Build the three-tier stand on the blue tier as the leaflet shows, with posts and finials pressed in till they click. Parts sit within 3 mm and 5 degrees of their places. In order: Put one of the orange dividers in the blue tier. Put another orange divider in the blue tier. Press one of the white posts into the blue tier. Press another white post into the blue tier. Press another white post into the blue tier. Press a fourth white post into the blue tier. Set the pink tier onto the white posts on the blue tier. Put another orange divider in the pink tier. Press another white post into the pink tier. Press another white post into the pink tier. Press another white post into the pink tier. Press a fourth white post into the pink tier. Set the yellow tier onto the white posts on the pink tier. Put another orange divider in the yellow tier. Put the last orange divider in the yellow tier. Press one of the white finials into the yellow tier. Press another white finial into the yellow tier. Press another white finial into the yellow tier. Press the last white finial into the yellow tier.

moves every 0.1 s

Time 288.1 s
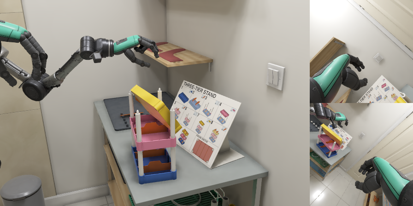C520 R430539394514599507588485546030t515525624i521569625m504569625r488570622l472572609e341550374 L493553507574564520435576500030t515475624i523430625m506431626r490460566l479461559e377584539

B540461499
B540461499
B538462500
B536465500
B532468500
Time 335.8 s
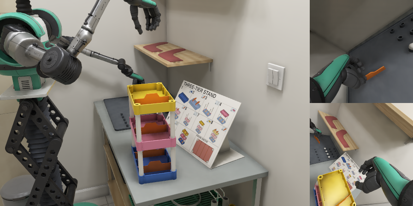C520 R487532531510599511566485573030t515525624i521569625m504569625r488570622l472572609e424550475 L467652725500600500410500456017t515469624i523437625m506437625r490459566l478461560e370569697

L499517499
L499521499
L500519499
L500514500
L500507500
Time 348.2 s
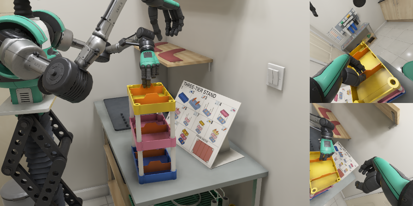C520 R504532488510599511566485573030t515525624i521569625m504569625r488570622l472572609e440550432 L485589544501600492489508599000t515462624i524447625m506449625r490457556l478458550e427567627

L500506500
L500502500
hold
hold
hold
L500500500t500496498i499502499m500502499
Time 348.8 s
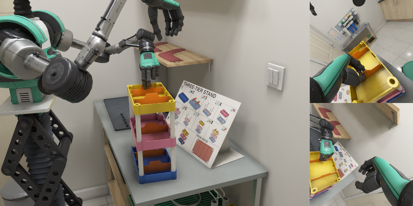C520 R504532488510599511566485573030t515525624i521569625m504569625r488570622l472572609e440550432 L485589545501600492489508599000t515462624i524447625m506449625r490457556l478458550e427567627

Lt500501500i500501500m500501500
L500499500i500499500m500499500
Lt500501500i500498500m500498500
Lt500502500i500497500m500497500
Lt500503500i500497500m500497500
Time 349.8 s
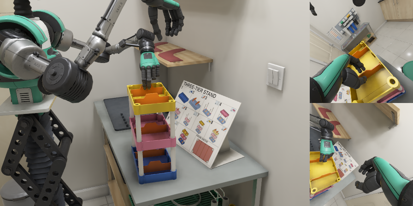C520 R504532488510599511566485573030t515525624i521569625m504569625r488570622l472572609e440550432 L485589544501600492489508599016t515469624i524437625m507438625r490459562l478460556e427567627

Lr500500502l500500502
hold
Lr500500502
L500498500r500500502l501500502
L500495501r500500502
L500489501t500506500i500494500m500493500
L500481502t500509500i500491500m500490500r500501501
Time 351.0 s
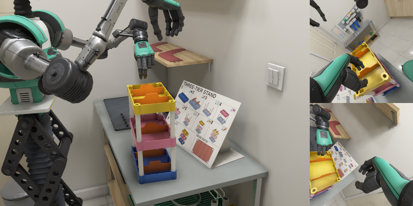C520 R504532487510599511566485573030t515525624i521569625m504569625r488570622l472572609e440550432 L481579553504600494482507598035t515478624i524428625m507428625r490460566l479460559e421564636

L472505549503487498500
L472506549503487497500
L473507548503488498500
L475507547503488498500
L479509546503488498500
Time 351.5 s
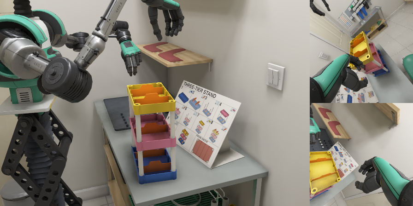C520 R504532488510599511566485573030t515525624i521569625m504569625r488570622l472572609e440550431 L466583580510599501459503591035t515478624i524428625m507428625r490460566l479460559e394557656

L489517543503489498500
L501526538503491499500
L513534534502492499500
L520539532502493499500
L523541531502493499500
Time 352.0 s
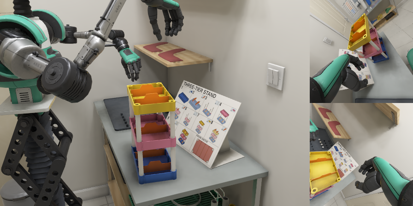C520 R503531488510599511566485573030t515525624i521569625m504569625r488570622l472572609e440550431 L466594598512599506446501584035t515478624i524428625m507428625r490460566l479460559e379549661

L523541530502493498500
L523541530502493498500
L522541531502493498500
L522541531502493498500
L523542530502493498500e510516494
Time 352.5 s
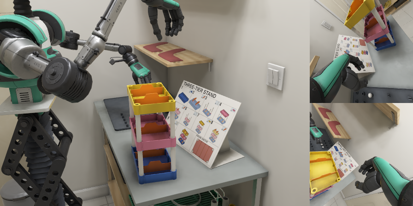C520 R504531488510599511566485573030t515525624i521569625m504569625r488570622l472572609e440550431 L479617616513598511435500576035t515478624i524428625m507428625r490460566l479460559e381557659

L524541530502493498500
L524540530502493498500
L523541529502493498500
L522542529502494498500
L522541529502494498500
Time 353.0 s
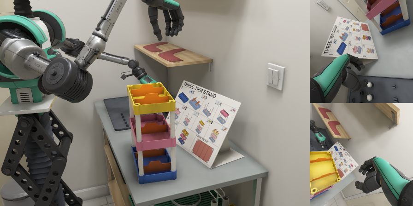C520 R504531488510599511566485573030t515525624i521569625m504569625r488570622l472572609e440550432 L491639632514598516426500568035t515478624i524428625m507428625r490460566l479460559e388567654

L522539528502493498500
L519533523502494498500
L514524516501496498500
L508513509501498499500
L504505503
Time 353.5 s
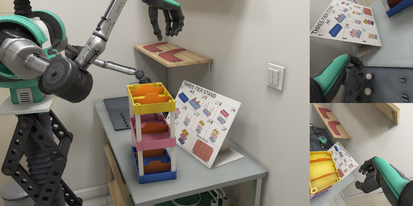C520 R504532488510599511566485573030t515525624i521569625m504569625r488570622l472572609e440550432 L499654643515597519421500561035t515478624i524428625m507428625r490460566l479460559e396576646

hold
hold
L500499500
hold
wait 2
L500504501
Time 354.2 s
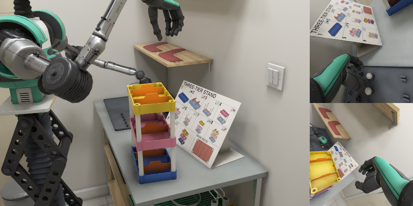C520 R504532488510599511566485573030t515525624i521569625m504569625r488570622l472572609e440550432 L499654643515597520421500561035t515478624i524428625m507428625r490460566l479460559e397576646

L500510503500499500500
L501517504
L501520504
L502518503
L502513502
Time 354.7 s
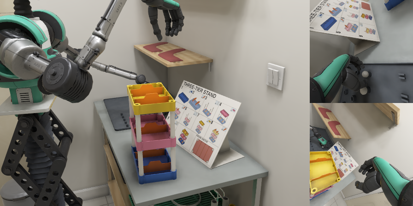C520 R504532488510599511566485573030t515525624i521569625m504569625r488570622l472572609e440550432 L500661645515597520420500560035t515478624i524428625m507428625r490460566l479460559e400580641

L501507501
hold
hold
hold
hold
Lt500496500i500505500m500505500
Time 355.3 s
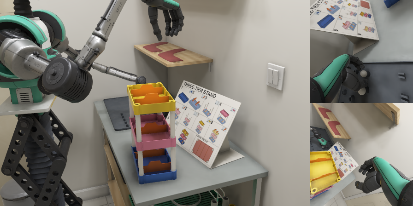C520 R504532488510599511566485573030t515525624i521569625m504569625r488570622l472572609e440550432 L500663645515597520420500560035t515478624i524428625m507428625r490460566l479460559e401580640

hold
Li500505500m500505500
Lt500497501i500505500m500505500
Lt500497501i500505500m500505500
Lt500496500i500505500m500505500
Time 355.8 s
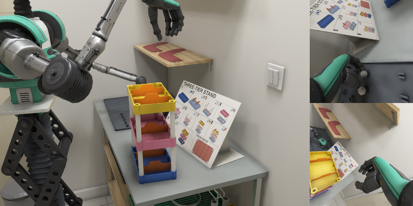C520 R504532488510599511566485573030t515525624i521569625m504569625r488570622l472572609e440550432 L500663645515597520420500560022t515473625i524436625m507435626r490460566l479460559e401580640

Lt500494500i500505500m500501500
Lt500494500i500505500
Li500501500
Lt500498499i499503499m500503499
Lt500494497i499505498m499506498r500499498l500500498
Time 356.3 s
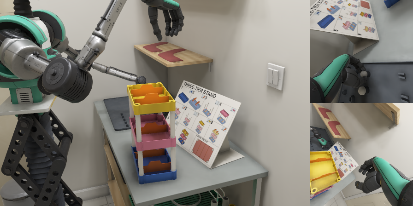C520 R504532488510599511566485573030t515525624i521569625m504569625r488570622l472572609e440550432 L500663645515597520420500560016t515468625i524439626m507436626r490460566l479460559e401580640

Lr500500497
Lt501493498i499505499r500500497l501500497
Lt501495499i499503499m500503499r500500497
Lr500500497l500500498
Ll500500498
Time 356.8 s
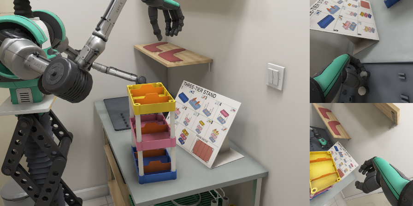C520 R504532488510599511566485573030t515525624i521569625m504569625r488570622l472572609e440550432 L500663645515597520420500560014t515468624i524440625m506438625r490460561l479460555e401580640

Lr500499498l500499498
L500499501
L500497501
L500493500
L500488500
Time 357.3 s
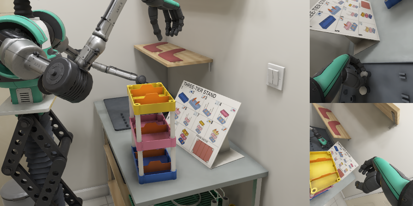C520 R504532488510599511566485573030t515525624i521569625m504569625r488570622l472572609e440550432 L500661645515597520420500560014t515468624i524441625m506438625r490459560l479459554e400580641

L498481498
L495473495
L491466490500501501500
L486460483500502501500e481476523
L482456478500503501500t500494499i500504499m500503499
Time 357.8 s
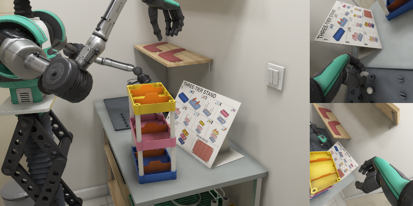C520 R504532488510599511566485573030t515525624i521569625m504569625r488570622l472572609e440550432 L495645640515597520421499562014t515468624i524441625m506438625r490459560l479459554e393573649

L480454476500503502500r500499499
L479454475t500493498i499504499l500500499
L479453475500502502500m500503499r499499498
L479453475500503502500m500502500
L480453476500503502500i500501500l500500499
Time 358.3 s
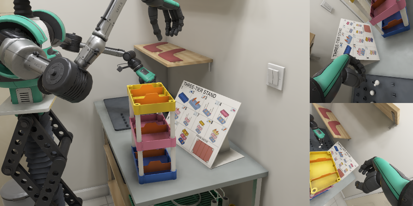C520 R504532488510599511566485573030t515525624i521569625m504569625r488570622l472572609e440550432 L484622627513597520424497565003t515461622i523445624m506442624r490458558l478459553e383559658

L480453476500502502500t500502502i501502501m500502501r500502508l501502507
L480453475500502503500m500503501
L479453475500503503500t500500502i500503501m500504501
L480453475t500497501i500504500m500505500
L481456477499502502500t500495500m500505500
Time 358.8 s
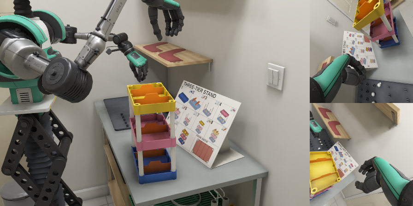C520 R504532488510599511566485573030t515525624i521569625m504569625r488570622l472572609e440550432 L473599614511597520427494568000t515462625i524448626m506447625r490460566l479461560e379549661

L488472485t500494500
L495489494500501501500t500496498i499503499m500502499l500500499
Lt500492497i499504498m500504498r500500497l500500498
Lt500494498i499503499m500503499l501500497
L500500500t500496499m500502499r500500497
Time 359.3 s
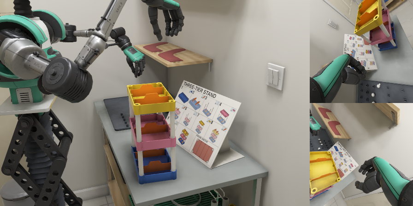C520 R504532488510599511566485573030t515525624i521569625m504569625r488570622l472572609e440550432 L471594611510598520428493569000t515458624i524449625m506450625r490460564l479461558e378547662

Lr500500497l500499498
Lr500499498l500499498
Lr500499498
Lr500499499
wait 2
R500493500
R500485501
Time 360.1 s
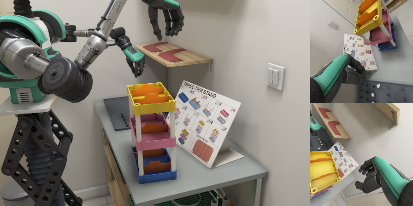C520 R504531488510599511566485573030t515525624i521569625m504569625r488570622l472572609e441550432 L471594611510598520428493569000t515458624i524450625m506450625r490459561l479460555e378547662

R500475502
R499469503
R499471503
R500479502
R500490501
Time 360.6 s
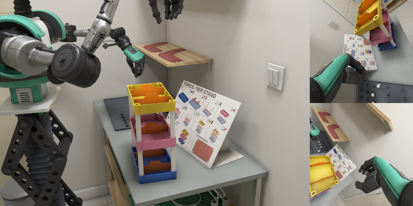C520 R504518489510599511567485573030t515525624i521569625m504569625r488570622l472572609e446542437 L471594611510598520428493569000t515458624i524450625m506450625r490459561l479460555e378547662

hold
R500500499
hold
hold
hold
R500501500 L500501501
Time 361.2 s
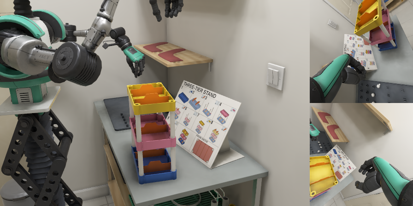C520 R504517489510599511567485573030t515525624i521569625m504569625r488570622l472572609e446541437 L471594611510598520428493569000t515458624i524450625m506450625r490459561l479460555e378547662

R500505500e501505501 L500505500e500506500
R500510500e502512502 L500510500e500513500
R500517500e503519503 L500516500e500520500
R500521500e503523502 L500521500e500522500
R501525500e502526501 L500525500e500523500
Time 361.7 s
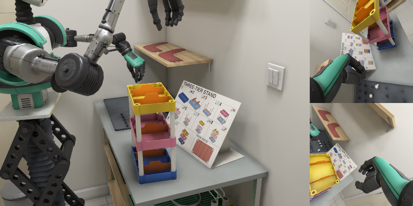C520 R504525489510599511567485573030t515525624i521569625m504569625r488570622l472572609e447548437 L471602611510598520428493569000t515458624i524450625m506450625r490459561l479460555e378553662

R501525500e502525500 L500525500e500522500
R500522500e502522501 L500522500e501521501
R499520500e503522501 L500520500e501520501
R500521500e504522501 L500521500e501521501
R500521500e504523501 L500521500e501521501
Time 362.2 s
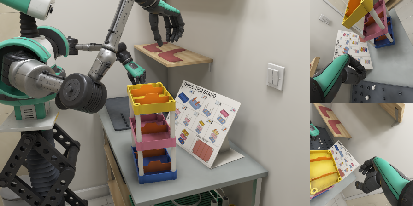C520 R504536489510599511567485573030t515525624i521569625m504569625r488570622l472572609e448561437 L471613611510598520428493569000t515458624i524450625m506450625r490459561l479460555e378565662

R500522500500500501500e504524501 L500523500e501521501
R500523500e504524501 L500523500e501521501
R500522500e504523501 L500521500e501520501
R500520500e504522501 L500519500e501518501
R500518500e504520500 L500518500e501516501
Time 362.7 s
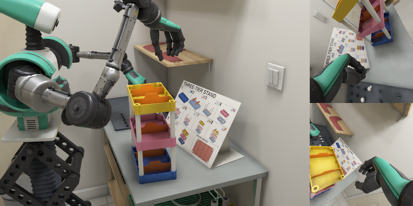C520 R504549489509599511567485573030t515525624i521569625m504569625r488570622l472572609e450573438 L471626611510598520428493569000t515458624i524450625m506450625r490459561l479460555e379575662

R500520500e504521500 L500520500e501516501
R500520500e504521500 L500520500e501515501
R500518500e504520500 L500519500e501514501
R500517500e505519500 L500517500e501513502
R500520500e505522499 L500520500e502515502
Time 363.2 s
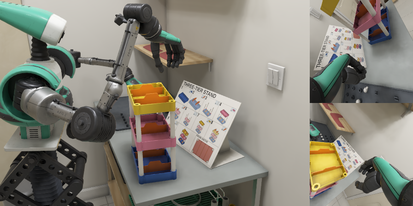C520 R504559489510599511567485573030t515525624i521569625m504569625r488570622l472572609e452584438 L471635611510598520428493569000t515458624i524450625m506450625r490459561l479460555e379582663

R500523500e506525500 L500522501e502516502
R500523500e506525500 L500523500e502515502
R499520500e506524500 L500521500e501512502
R499516499e507521501 L499517500e501509501
R498511499e508517502 L499511500e501505501
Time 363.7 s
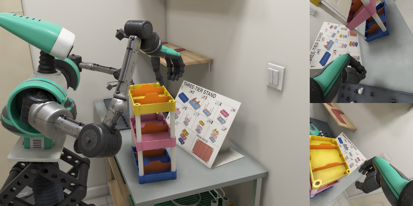C520 R504569489510599511567485573030t515525624i521569625m504569625r488570622l472572609e455596438 L471646611510598520428493569000t515458624i524450625m506450625r490459561l479460555e380589664

R498506500500500499500e505510501 L499506500
R499502500
R499498500
L499501499500500500500
hold
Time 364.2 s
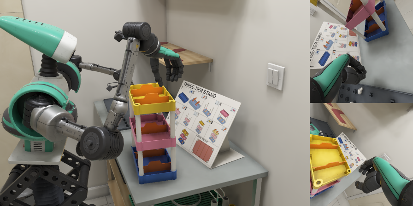C520 R503569489511599511567484573030t515525624i521569625m504569625r488570622l472572609e456598438 L471646611510598520428493569000t515458624i524450625m506450625r490459561l479460555e380589664

L500501500
L502502503499499501500t500497499i500501500m500500499
R500501500 L505504509497498501500t500505500i501494501m500493501r500500502l500500501
L511507518494496503500t500513500i501487500m500487500r500501503l500500502
L519511529491493505500t500516500i501484500m500483500r500502503
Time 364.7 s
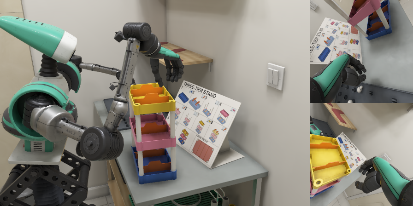C520 R504569489511599511567485573030t515525624i521569625m504569625r488570622l472572609e456599438 L474648616506599514425495566010t515466624i524442626m506441625r490460563l479460557e380590664

L524514537488490506500i500486500m500488500r500501503l500500502
L527516541487489506500r500500502l500500502
L527516542487489507500
L526516541487490506500t500501500r500499501
L522514535489491505500l500501501
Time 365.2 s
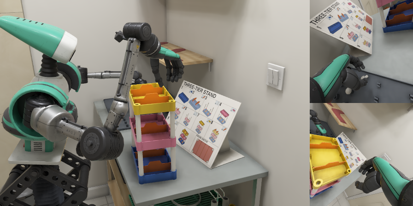C520 R504570489511599511567485573030t515525624i521569625m504569625r488570622l472572609e456599438 L487656636494599491414500552029t515475624i524431626m506432625r490460566l478460559e386606662

L516511525492494504500
L510506515496496503500
hold
L501500501
hold
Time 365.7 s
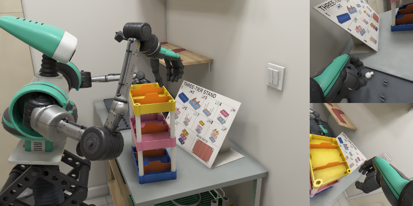C520 R504570489511599511567485573030t515525624i521569625m504569625r488570622l472572609e456599438 L491658641492599485412500548029t515475624i524431626m506432625r490460566l478461560e391612660

L500501500500500500500
hold
L500500500
hold
hold
L499504500
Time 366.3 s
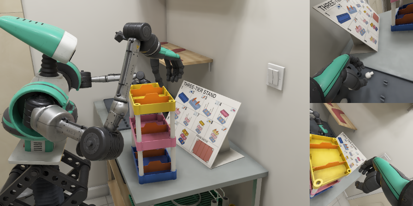C520 R504570489510599511567485573030t515525624i521569625m504569625r488570622l472572609e456599438 L491659641492599485412500548029t515475624i524431626m506432625r490460566l478461560e391612660

L499510499e498498501
L499517498500499499500e498500501
L499520497
L498518497
L499513498
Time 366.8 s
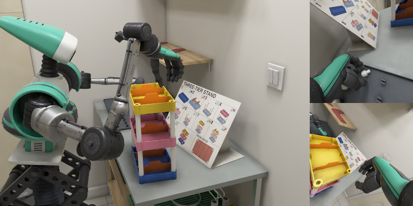C520 R504570489510599511567485573030t515525624i521569625m504569625r488570622l472572609e456599438 L490667640493599485412500547029t515475624i524431626m506432625r490460566l478461560e390613660

L499507499
hold
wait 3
Lt500496500i499507499m500505500
hold
Lt500496500i500507499m500505500
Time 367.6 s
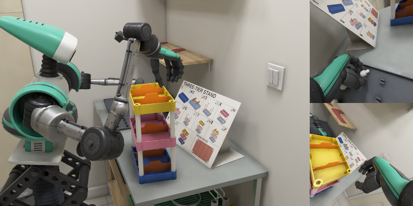C520 R504570489510599511567485573030t515525624i521569625m504569625r488570622l472572609e456599438 L490668640493599485412500547022t515472624i524436625m506435625r490460566l478461560e390614660

Lt500496500i500505500m500505500
Lm500505500
Lt500501500i500499500m500505500
Lt500498499i500501499m500501499
Lt501493498i499503499m500502498r500500498l501499498
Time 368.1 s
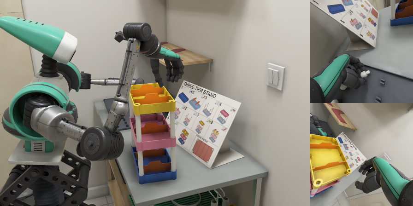C520 R504570489510599511567485573030t515525624i521569625m504569625r488570622l472572609e456599438 L490668640493599485412501547018t515472625i524438625m506440626r490460566l478461560e390614660

Lt501493499m500500499r500500497
Lt500495500i500502500l501500497
Lt500496499i500503499m500502499r500500497l500500498
Lr500500497l500500498
Ll500499498
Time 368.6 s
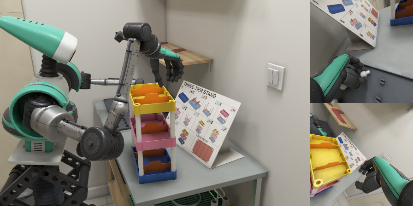C520 R504570489510599511567485573030t515525624i521569625m504569625r488570622l472572609e456599438 L490668640493599485412500547016t515470624i524439625m506439625r490460562l479461556e390614660

Lt500495499r500499498
Ll500499498
L500498500t501494499
L500495500r500499499
L500489500
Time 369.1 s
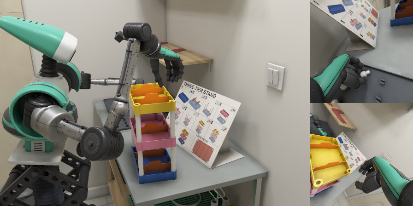C520 R504570489510599511567485573030t515525624i521569625m504569625r488570622l472572609e456599438 L490667640493599485412500547016t515470624i524439625m506439625r490459560l478459554e390614660

L500485499r500499499
L499481492500502499500
L499478483499506497500l500500499
L498477470498510494500
L498477459498514491500i499503499r499500499
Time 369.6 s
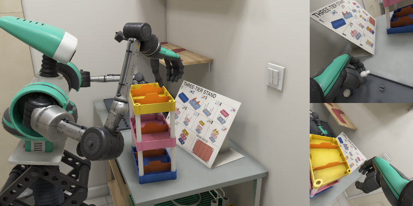C520 R504570489510599511567485573030t515525624i521569625m504569625r488570622l472572609e456599438 L490658634496599485415505553016t515470624i524439625m506439625r490458559l478459553e390611661

L497478453497516490500t501493498i499504499m500503499
L498477451497516490500
L498478450497516491500r500500499
L498478450497517490500
L497479452496517490500
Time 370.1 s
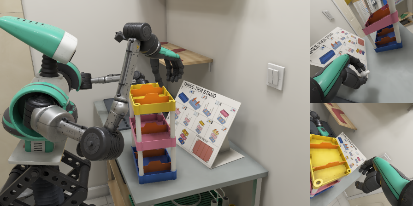C520 R504570489510599511567485573030t515525624i521569625m504569625r488570622l472572609e456599438 L489646608508598480436520574016t515470624i524439625m506439625r490458558l478459553e393615659

L498480455496515491500e514511493
L498485465497511494500
L499489477498508495500
L499495489
hold
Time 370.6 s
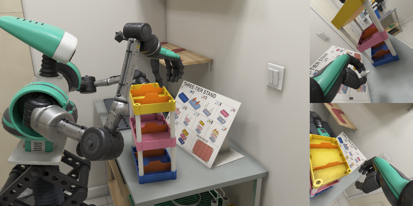C520 R504570489510599511567485573030t515525624i521569625m504569625r488570622l472572609e456599438 L489639592514596474454529584016t515470624i524439625m506439625r490458558l478459552e398619657

hold
hold
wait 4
R499498500 L500498500
R499494500e498493500 L499494500e500499498
R498488500e497487500 L499488500e500495496
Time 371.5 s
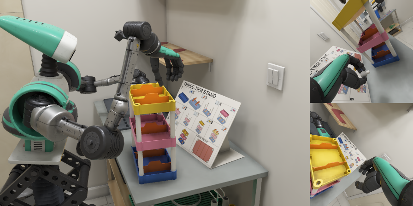C520 R504569489510599511567485573030t515525624i521569625m504569625r488570622l472572609e456598438 L489639592514596474454530583016t515470624i524439625m506439625r490458558l478459552e398619656

R498481499e495481500 L499482500e499490494
R498478500e494477501 L499478500e500486493
R499474500e494473501 L499473500e500482493
R499471500e496471502 L500471500e501481494
R500475500500500499500e496475502 L500475500e500482495
